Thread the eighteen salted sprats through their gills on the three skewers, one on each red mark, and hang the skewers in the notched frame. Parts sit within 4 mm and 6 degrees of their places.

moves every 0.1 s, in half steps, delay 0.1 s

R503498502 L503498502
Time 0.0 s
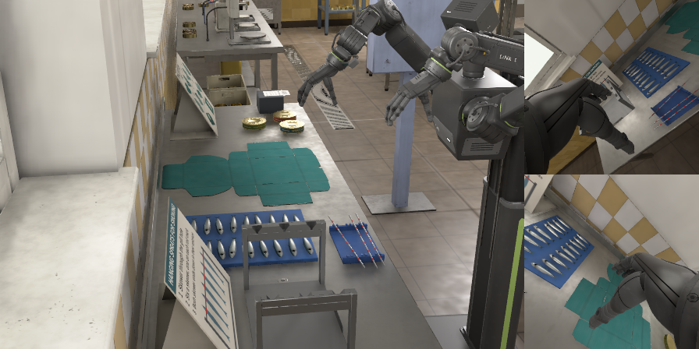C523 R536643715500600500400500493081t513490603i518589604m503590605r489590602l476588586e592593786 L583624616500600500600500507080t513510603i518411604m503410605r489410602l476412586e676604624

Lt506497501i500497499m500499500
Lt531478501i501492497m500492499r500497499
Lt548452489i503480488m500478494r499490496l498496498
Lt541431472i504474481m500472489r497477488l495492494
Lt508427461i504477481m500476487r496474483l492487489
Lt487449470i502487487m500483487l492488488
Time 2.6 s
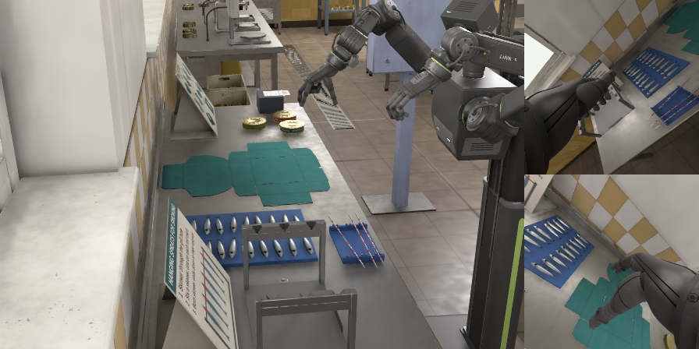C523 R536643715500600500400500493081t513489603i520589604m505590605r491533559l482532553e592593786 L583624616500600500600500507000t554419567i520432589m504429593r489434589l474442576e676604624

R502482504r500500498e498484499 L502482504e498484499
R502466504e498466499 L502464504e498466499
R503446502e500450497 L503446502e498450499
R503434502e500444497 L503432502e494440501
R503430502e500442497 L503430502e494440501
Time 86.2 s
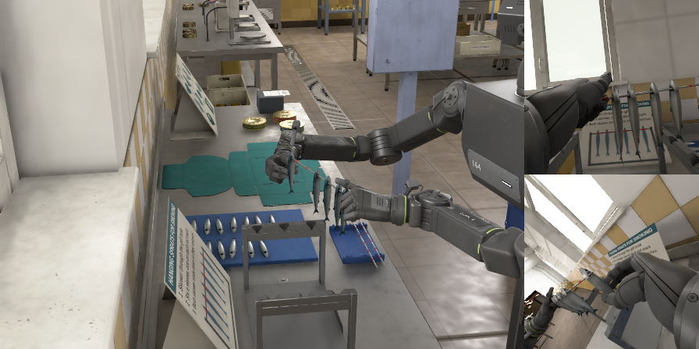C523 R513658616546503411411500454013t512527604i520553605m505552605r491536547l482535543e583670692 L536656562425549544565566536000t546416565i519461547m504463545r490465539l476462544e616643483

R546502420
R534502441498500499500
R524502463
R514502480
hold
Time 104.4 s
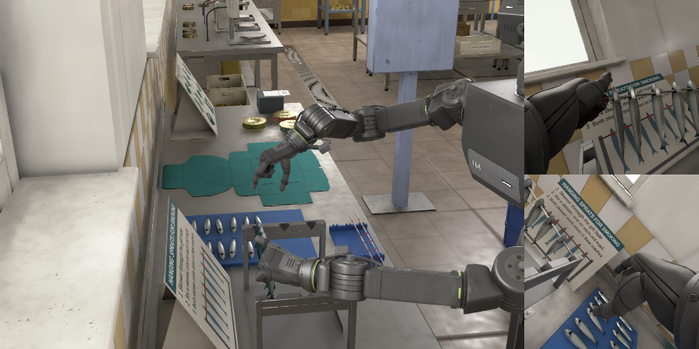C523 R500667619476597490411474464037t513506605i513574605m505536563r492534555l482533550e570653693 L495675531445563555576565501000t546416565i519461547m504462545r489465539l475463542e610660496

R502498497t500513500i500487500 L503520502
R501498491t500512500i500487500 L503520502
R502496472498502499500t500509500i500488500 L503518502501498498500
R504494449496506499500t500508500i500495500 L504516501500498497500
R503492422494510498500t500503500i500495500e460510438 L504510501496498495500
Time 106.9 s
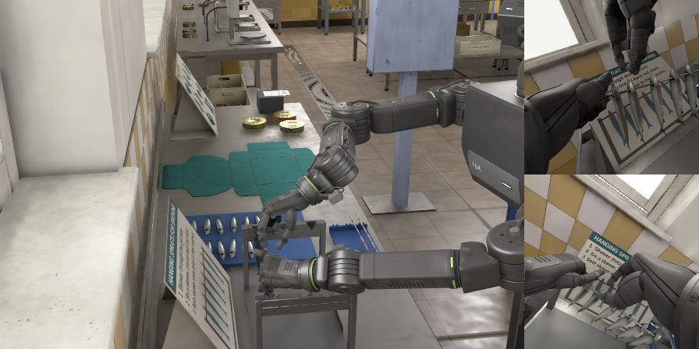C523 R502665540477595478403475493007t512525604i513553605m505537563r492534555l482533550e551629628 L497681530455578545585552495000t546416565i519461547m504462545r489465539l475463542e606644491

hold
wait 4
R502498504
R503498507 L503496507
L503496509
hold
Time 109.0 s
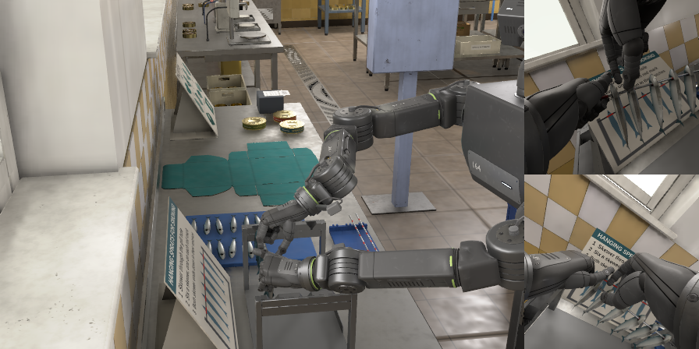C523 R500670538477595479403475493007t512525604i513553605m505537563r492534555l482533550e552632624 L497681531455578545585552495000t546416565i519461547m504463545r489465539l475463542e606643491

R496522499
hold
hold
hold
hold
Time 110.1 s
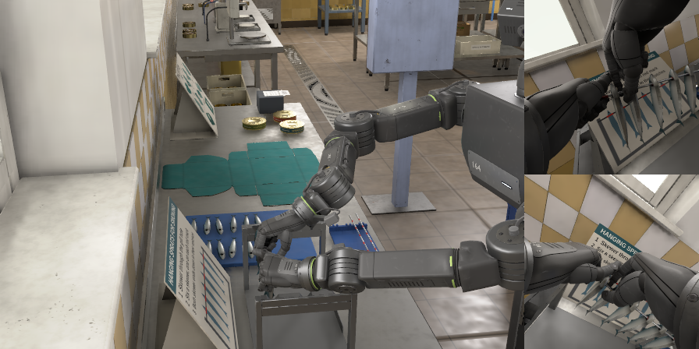C523 R499674537476595479404474494001t513530604i513550605m505537563r492534555l482533550e553635622 L497681531455577545585552495000t545416565i519461547m504463545r489465539l475463542e606643491

Rt500504500i500496500
Rt500504500i500496500
Rt500504500i501495500
Rt500502499
Rt501507497i502492497m500499498r500500498l500500499
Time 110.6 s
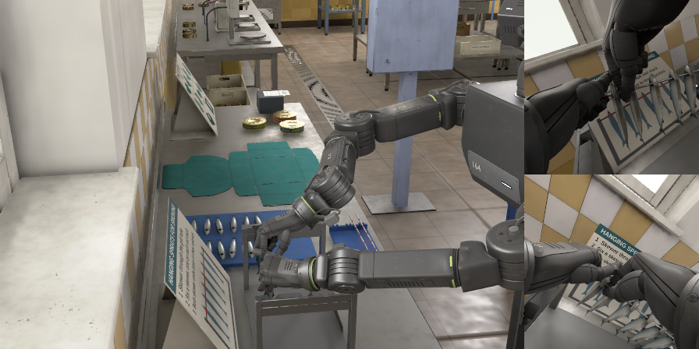C523 R499674537476595479404474493000t513535605i514545606m505537563r492534555l482533550e553635622 L497681531455578545585552495000t545416565i519461547m504463545r489465539l475463542e606643491

Rt501511496i502488495m500500497l500500498
Rt501511496m500500497r500500497
Rt501511496m500500497l501500498
Rm500500497r500500498l501500498
Rr500500498
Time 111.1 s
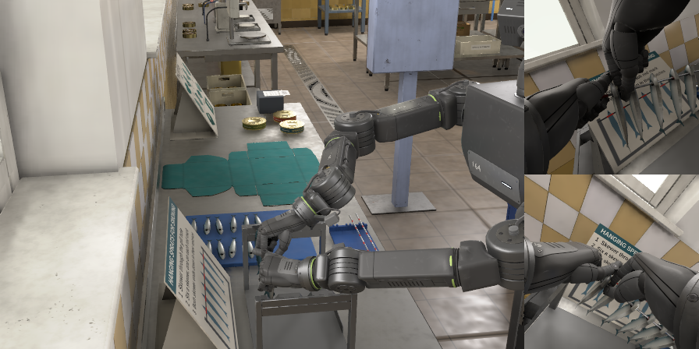C523 R499674537476595479404474493000t513536604i515542605m505537558r492534552l483533547e553635622 L497681531455578545585552495000t545416565i519461547m504463545r489465539l475463542e606643491

Rm500500497r500500498l500500498 L503498502i501499498m500499498r500499499
L504496498t502501501i500501507m500502509r501503509l501502507
Rm500500498r500500498l500500498 L506496492t506502502i499494527m500495530r501499529l501495524
Rm500500498r500500498 L507492476t507503502i500477539m500472546r500479545l499482531
L510490458t506502501i498471531m500465537r499470538l498481523
R502502501 L514486441t504502500l498486510
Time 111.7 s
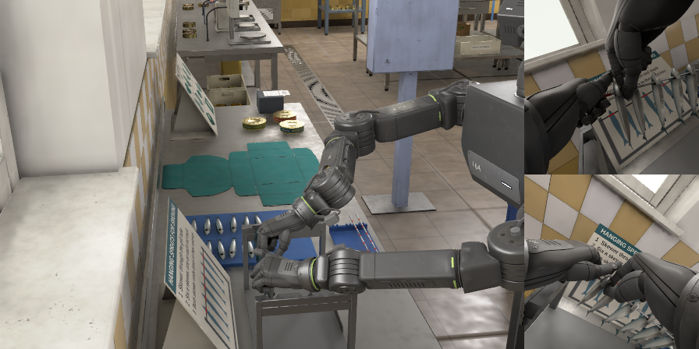C523 R499674537476595479404474493000t512536604i515542605m505537554r492533549l482533544e553635622 L497681529455578544585552495000t550418567i519457574m504459575r490464569l476460565e607644491

R502506501503500500500i501490496m500501499r500501499l500501499 L519484431t502501500i502489504l498493504
R503514500507498500500 L529480420m500496501r500492502l499495502
R504522498512498501500 L537480419i501498500
R502528497513498502500r500501499l500501500e512504472 L539482427
R502532497515500503500e514502466 L533484442
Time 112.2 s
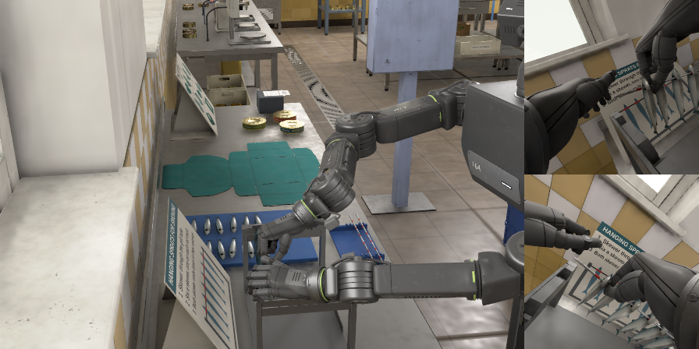C523 R499676537476595482404475492000t512536604i514542605m505538553r492534548l482534543e553635621 L501678515455578545585552495000t554420567i520433588m504430593r489435589l473443577e613646486

R502532497515500503500r499501499e516504467 L522488464
R503530500513500502500r499501499
R503524500513500502500
R503522502512500501500r500501500
R503518502509500501500
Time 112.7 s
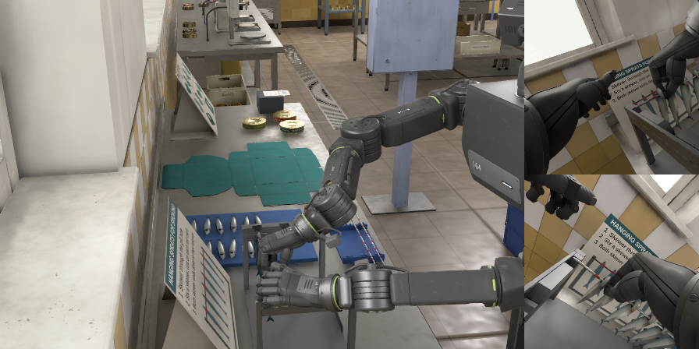C523 R499683536475596491404474489000t512536604i514542605m505538553r491536547l482535543e556636615 L505677507455578545585552495000t554420567i520433588m504430593r489434589l473442577e618647484

R502514504507500500500
R502510504
R503506502504500501500
hold
hold
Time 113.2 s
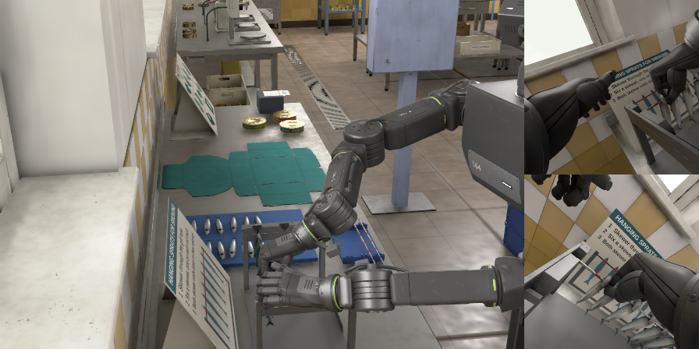C523 R499686536475597496404475488000t511537604i514543605m505538553r491536547l482535543e557638613 L505677507455578545585552495000t554420567i520433588m504430593r489434589l473442577e618646484

hold
R502498504
hold
hold
Rt503509497i502491496
Rt503502499i501497498m500499504r500499503l500500501
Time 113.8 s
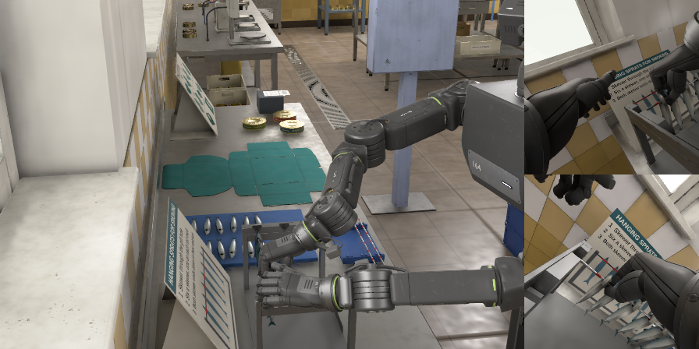C523 R499686536475597497404474488000t511536604i514543605m505538553r491536547l482535543e558638612 L505677507455578545585552495000t554420567i520433588m504430593r489434589l473442577e618646484

Rt502495501i500504500m500500505r500498507l501498505
Rt502493501i499506501m500500506r500499505l501498506
Rt501494501i499505501m500500505
Ri499503500m500500502r500500502
Rm500500502l500500501 L502498504
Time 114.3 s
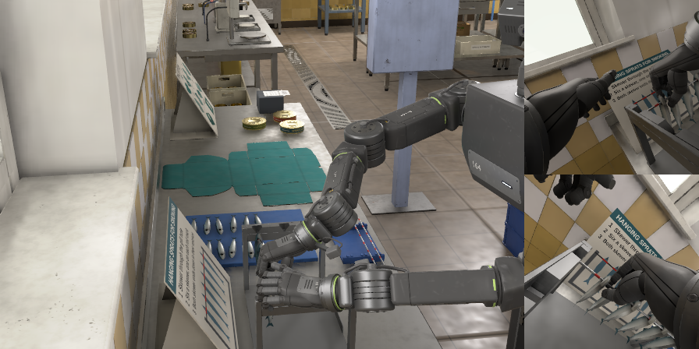C523 R500686536475597497404474488000t513530605i514548606m505537560r492535553l482533549e558638612 L505676507455578545585552495000t554420567i520433588m504430593r489434589l473442577e618646484

Rm500500502
R503496502m500499503r500500501
R503494502
R504492498
R506492492499500502500
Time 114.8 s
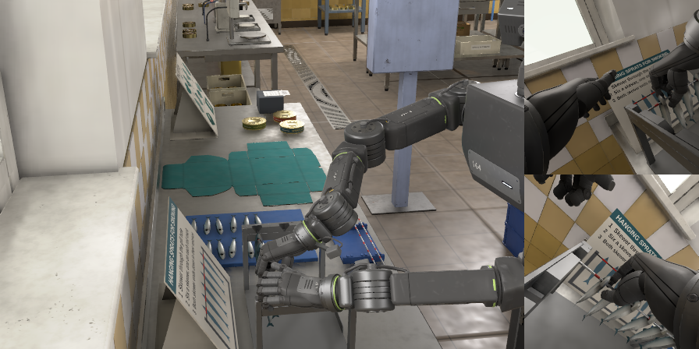C523 R500686536475597497404474488001t513529605i513549605m505537563r492534555l482533550e558637612 L505677507455578545585552495000t554420567i520433588m504430593r489434589l473442577e618647484

R506494485m500500499
R507496480
R505498482
R505498486
R504498491
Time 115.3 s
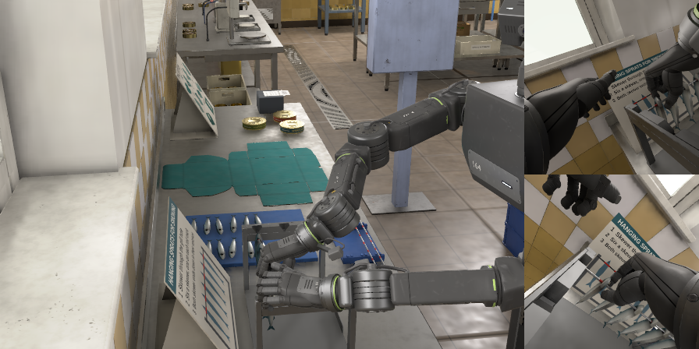C523 R500685532474597497404474488001t513529605i513549605m505537562r492534555l482533550e560637609 L505677507455578545585552495000t554420567i520433588m504430593r489434589l473442577e618647484

hold
hold
R504498505
R503498507
hold
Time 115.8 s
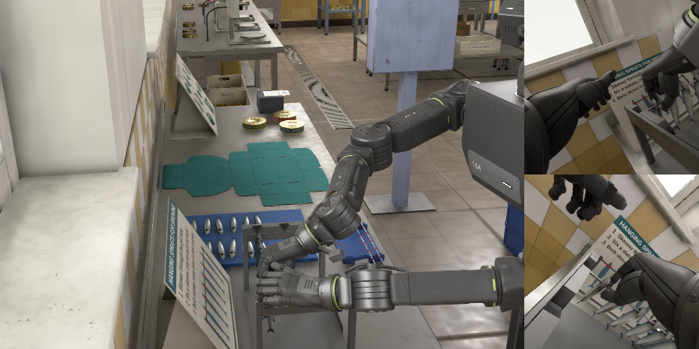C523 R500685531474597497404474488001t513529605i513549605m505537562r492534555l482533550e561637607 L505677507455578545585552495000t554420567i520433588m504430593r489434589l473442577e618646484

hold
hold
Rt500498500i500503500 L508490503
Rt500492500i500508500 L515480503
Rt500490499i500510500 L528460502
L540442501
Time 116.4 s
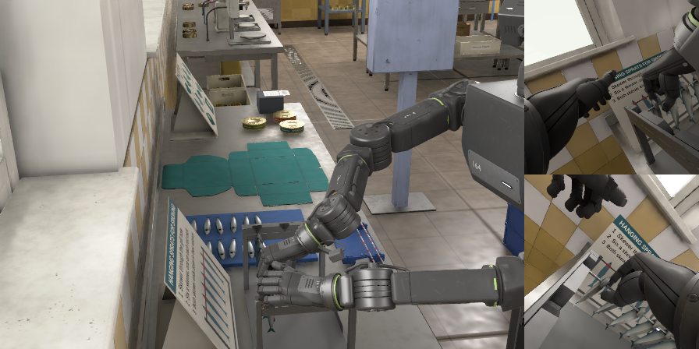C523 R500685531474597497404474488006t513526605i513552605m505537562r492534555l482533550e560637607 L505676507455578544585552495000t554420567i520433588m504430593r489434589l473442577e618646483

Rt500496500i499504500 L552428502
R504494505 L558420501
R506486509 L559420502
R508474513 L555424502
R512456518 L544438504
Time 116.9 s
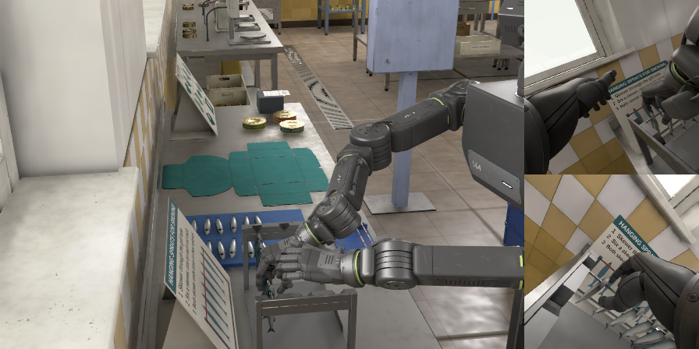C523 R501685531474596497404474488017t513519605i513560605m505536562r492534555l482533550e560637608 L515663506455578544585552495000t554420567i520433588m504430593r489434589l473442577e627635476

R516438526 L531454505
R517430549499496502500e464464565 L519472504
R515428576498494503500e455450593 L511486505
R514438610498490506500e451424627
R511446637498488506500e459402649
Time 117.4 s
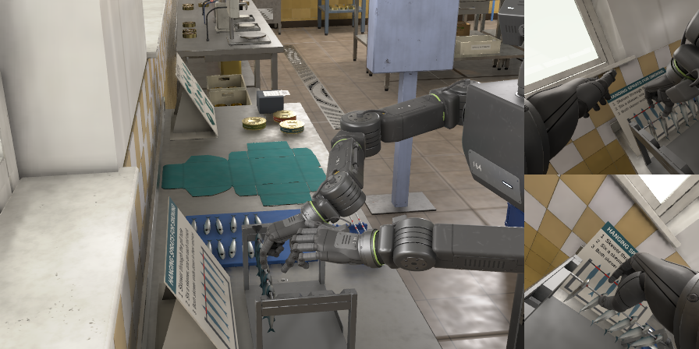C523 R503674538473596495405472487017t513519605i513560605m505536562r492534555l482533550e554631618 L521654506455578544585552495000t554420567i520433588m504430593r489434589l473442577e633629473

R510454653499486504500e472408659
R510458663499486504500e488430667
R510458663501486506500
R510458661501486506500
R509460655499486504500
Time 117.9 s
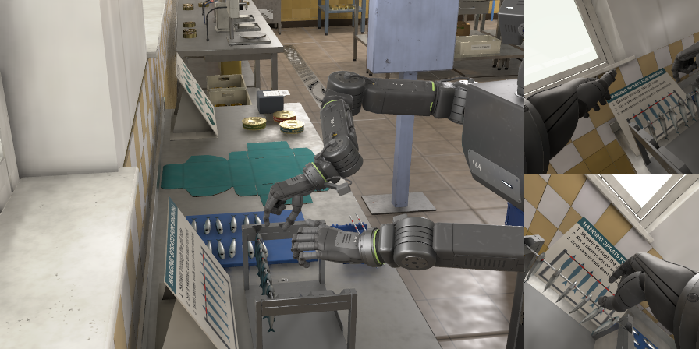C523 R504664566468594491408466478017t513519605i513560605m505536562r492534555l482533550e548616650 L521654506455578545585552495000t554420567i520433588m504430593r489434589l473442577e633629473

R507462647499486504500
R507470619499490504500
R507476588499492504500
R505486552
hold
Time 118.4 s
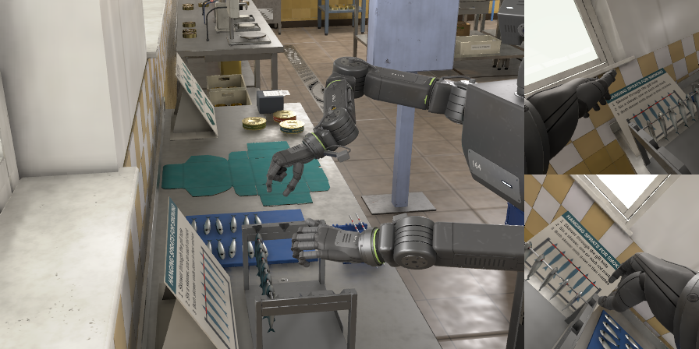C523 R505657592465593488412463471017t513519605i513560605m505536562r492534555l482533550e555614679 L521654507455578545585552495000t554420567i520433588m504430593r489434589l473442577e633629473

hold
hold
hold
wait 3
L503498500
hold
